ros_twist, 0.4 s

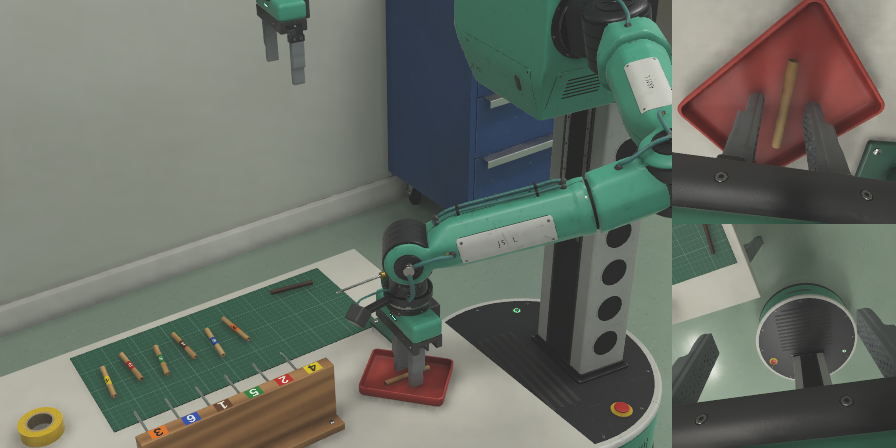R 578 27 345, 0 0 -100, 0 -100 0, 110. L 578 469 15, 0 -1 -100, 5 -100 1, 32. Camera 1090 1458 926, -33 -80 -51, -91 40 -4

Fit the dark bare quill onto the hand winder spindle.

right_twist: {linear: {x: 0.000, y: 0.000, z: 0.000}, angular: {x: 0.00, y: 0.00, z: 0.00}}
right_gripper: {position: 0.110}
left_twist: {linear: {x: 0.003, y: -0.012, z: 0.052}, angular: {x: 0.00, y: 0.00, z: 0.00}}
left_gripper: {position: 0.032}
